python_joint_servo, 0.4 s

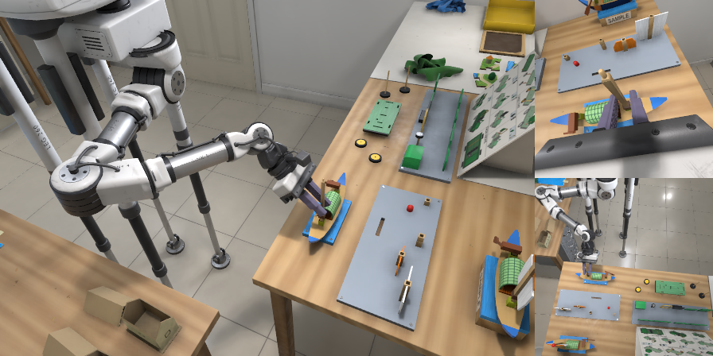R joints 84 87 -99 139 38 -65 -111, 705 -82 100, 72 -2 -69, -4 -100 -1, 21. Torso joints 629. Base. Camera 874 -643 744, -35 64 -68, 91 41 -8
arm.servo_j([1.463, 1.515, -1.733, 2.425, 0.671, -1.126, -1.931])
arm.gripper.move(0.021)
torso.move(0.629)
base.move(0.000, 0.000, 0.000)

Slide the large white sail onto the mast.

arm.servo_j([1.462, 1.519, -1.726, 2.425, 0.680, -1.128, -1.932])
arm.gripper.move(0.022)
